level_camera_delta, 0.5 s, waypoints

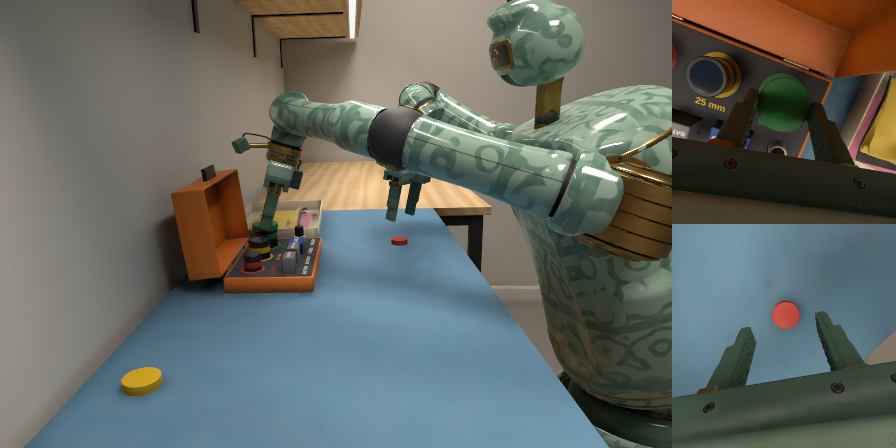R 131 237 1036, -16 98 14, 67 1 75, 60. L -144 230 960, -30 95 -4, -11 1 99, 49. Base. Camera 1087, -1 24 97, 100 3 0

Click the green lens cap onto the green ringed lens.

R499500500500500500500 L498510500500500499484 B500500500
